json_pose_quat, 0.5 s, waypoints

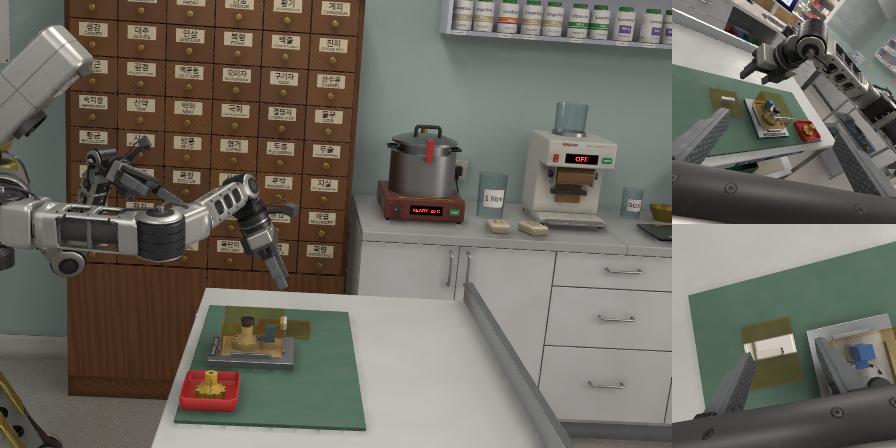R 602 -205 984, 43 -16 -89, -36 -93 0, 64. L 388 26 1113, 48 -84 -24, -75 -54 38, 110. Camera 3 -1825 1540, 39 89 -24, 92 -39 7
{"right": {"position": [0.602, -0.205, 0.984], "rotation": [0.042, 0.956, -0.176, 0.232], "gripper": 0.064}, "left": {"position": [0.388, 0.026, 1.113], "rotation": [0.411, 0.746, -0.251, 0.459], "gripper": 0.110}}

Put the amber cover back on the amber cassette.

{"right": {"position": [0.620, -0.173, 0.914], "rotation": [0.047, 0.953, -0.174, 0.245]}, "left": {"position": [0.388, 0.026, 1.114]}}
